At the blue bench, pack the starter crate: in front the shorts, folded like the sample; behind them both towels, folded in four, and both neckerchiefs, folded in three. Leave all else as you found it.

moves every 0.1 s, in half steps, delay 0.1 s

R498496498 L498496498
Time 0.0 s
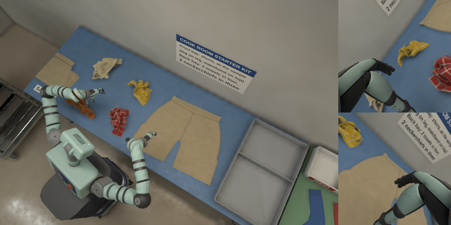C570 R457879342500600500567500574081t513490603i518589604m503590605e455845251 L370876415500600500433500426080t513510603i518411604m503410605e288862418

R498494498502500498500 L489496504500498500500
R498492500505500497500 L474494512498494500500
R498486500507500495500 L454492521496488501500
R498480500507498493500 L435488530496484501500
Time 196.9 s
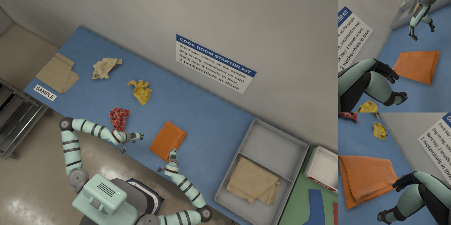C570 R493899319505600508516492598059t513503604i518575605m504575605e537863237 L437875344500600499411500455031t513483604i517439605m503439605e343827350

R453514519508526501500 L440484547502488500500
R451516519508526499500 L440484547502486500500
R451516519506526499500 L438484547500486500500
R449518518506526499500 L436484545500488502500
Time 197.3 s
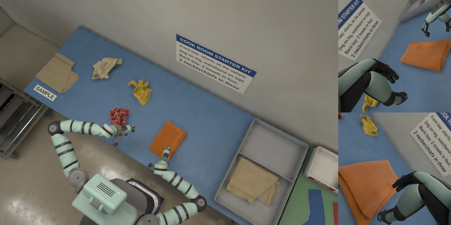C570 R484902323506599511532487594059t513503604i518575605m504575605e532868247 L425873354501600500415501447031t513483604i517439605m503439605e332826345

R449520518508526499500 L435484542500488502500
R451520519508524499500 L437486541500486500500
R459516514506520499500 L448490532502488500500
R470510509504514501500 L462492522
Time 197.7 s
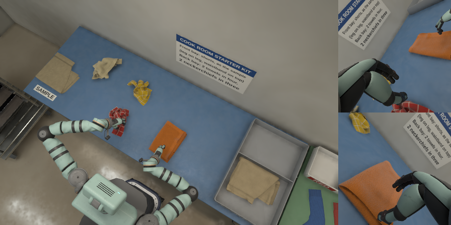C570 R472907329510598515551482584059t513503604i518575605m504575605e519878262 L410870364501600500421501438031t513483604i517439605m503439605e318824335

R485504504502508500500 L482494509500496502500
R496500497
L503496496
hold
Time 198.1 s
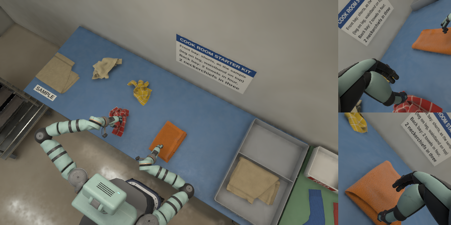C570 R470908329510598516554481582059t513503604i518575605m504575605e516879264 L408870366500600500422500437031t513483604i517439605m503439605e317824334

hold
hold
R503498496
R505498495 L505496497
hold
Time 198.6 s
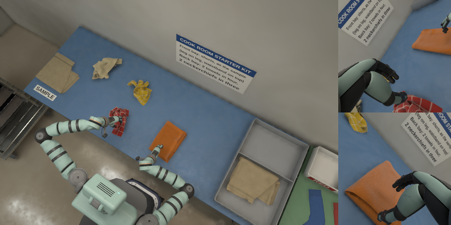C570 R470908329510598516554481582059t513503604i518575605m504575605e516879263 L407870366500600500422500437031t513483604i517439605m503439605e317824334

hold
hold
R500502498
R500508498
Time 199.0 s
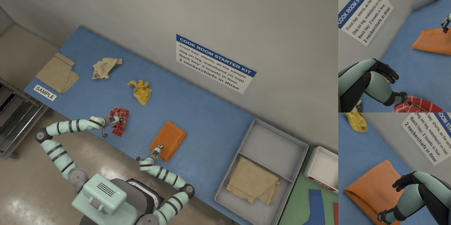C570 R471909329510598516553481582059t513503604i518575605m504575605e516880263 L408870366500600500422500437031t513483604i517439605m503439605e317824334

R501516496 L501498496
R501522496
R501524496502502500500
R500524498
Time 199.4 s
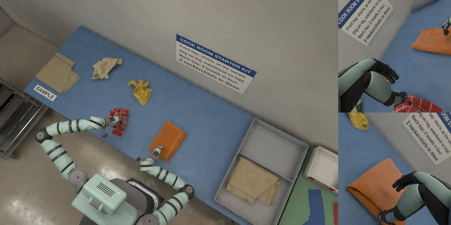C570 R471913329510598516554481582059t513503604i518575605m504575605e516881262 L408870366500600500422500437031t513483604i517439605m503439605e317824334

R500522498e498504498
R501522496500500498500e500502500
R501524496e498506498
R498524498502502500500e496508497
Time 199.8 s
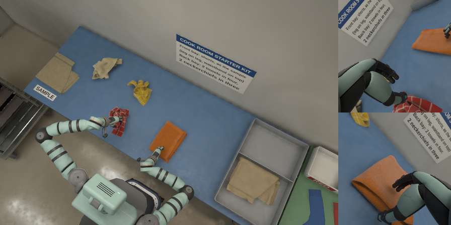C570 R471919329511598516554480582059t513503604i518575605m504575605e516883261 L408870366500600500422500437031t513483604i517439605m503439605e317824334

R500518498e496506497
R501512496
hold
hold
